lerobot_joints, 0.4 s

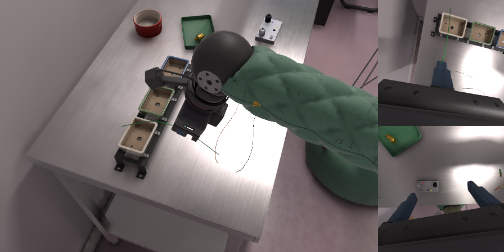R joints 105 30 -84 112 -74 98 -97, 641 7 201, 0 0 -100, 0 -100 0, 110. L joints -39 106 49 98 100 -77 10, 753 612 188, 31 -6 -95, -18 -98 1, 0. Torso joints 462. Camera 669 957 720, 12 -55 -83, -98 -17 -2
{"right_j1.pos": 104.6, "right_j2.pos": 30.2, "right_j3.pos": -83.8, "right_j4.pos": 111.8, "right_j5.pos": -73.5, "right_j6.pos": 97.5, "right_j7.pos": -96.6, "right_grip.pos": 100, "left_j1.pos": -39.4, "left_j2.pos": 105.8, "left_j3.pos": 48.7, "left_j4.pos": 98.0, "left_j5.pos": 100.1, "left_j6.pos": -77.4, "left_j7.pos": 9.9, "left_grip.pos": 0, "t1.pos": 461.9}

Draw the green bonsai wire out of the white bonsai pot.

{"right_j1.pos": 104.6, "right_j2.pos": 30.2, "right_j3.pos": -83.8, "right_j4.pos": 111.8, "right_j5.pos": -73.5, "right_j6.pos": 97.5, "right_j7.pos": -96.6, "right_grip.pos": 100, "left_j1.pos": -38.2, "left_j2.pos": 104.3, "left_j3.pos": 47.5, "left_j4.pos": 101.3, "left_j5.pos": 94.6, "left_j6.pos": -77.5, "left_j7.pos": 11.4, "left_grip.pos": 0, "t1.pos": 461.8}
